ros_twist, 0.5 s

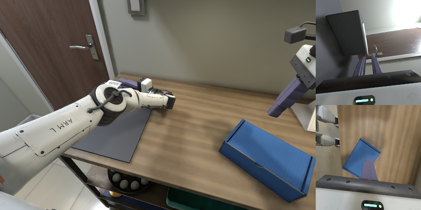R 531 -185 188, 0 9 -100, 100 -2 0, 0. L 648 399 83, 22 97 0, 0 0 100, 20. Base. Head 20 42. Camera 148 29 471, 70 26 -67, 34 -94 0

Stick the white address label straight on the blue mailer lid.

right_twist: {linear: {x: 0.000, y: 0.000, z: 0.000}, angular: {x: 0.00, y: 0.00, z: 0.00}}
right_gripper: {position: 0.000}
left_twist: {linear: {x: 0.004, y: 0.024, z: 0.001}, angular: {x: 0.00, y: 0.00, z: 0.00}}
left_gripper: {position: 0.017}
cmd_vel: {linear: {x: 0.000, y: 0.000}, angular: {z: 0.000}}
head: {pan: 0.00, tilt: 0.00}
